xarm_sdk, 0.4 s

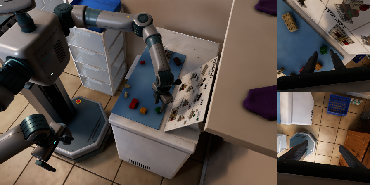R 393 -408 1082, 0 0 -100, 0 -100 0, 128. L 701 42 916, 0 0 -100, 76 -65 0, 50. Base. Camera 768 -540 1927, -17 52 -84, 94 34 1
right.set_servo_cartesian([393.5, -408.2, 1082.4, -179.9, 0.1, 0.0])
right.set_gripper_position(850)
left.set_servo_cartesian([701.0, 42.0, 915.8, 180.0, 0.0, 49.2])
left.set_gripper_position(334)
base.move(0.0, 0.0, 0.0)

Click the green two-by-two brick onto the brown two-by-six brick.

right.set_servo_cartesian([393.5, -408.0, 1082.4, -180.0, 0.1, 0.0])
left.set_servo_cartesian([700.4, 42.3, 889.0, 180.0, 0.0, 49.2])
base.move(-0.1, 0.0, 0.0)
